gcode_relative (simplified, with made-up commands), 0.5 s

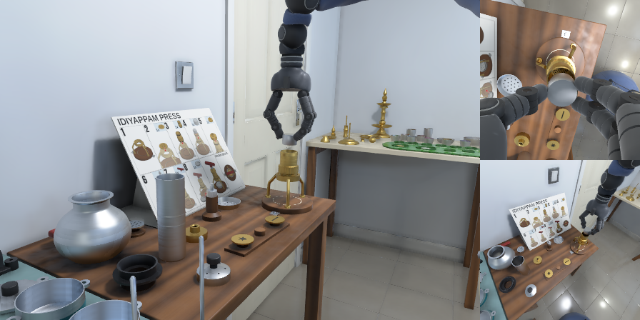R 657 -338 217, -1 1 -100, -98 -20 1, 32, tips 0 -27 176, 15 28 178, -15 27 178. Base. Camera 183 575 355, 56 -80 -21, -82 -58 1

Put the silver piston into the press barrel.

G91 G1 X1.3 Y-1.6 Z-32.0 A0.0 B0.0 C0.0 S17.1
M100 (thumb) 0.0 -6.2 2.3
M100 (index) 0.0 6.0 2.3
M100 (middle) 0.0 5.1 1.3
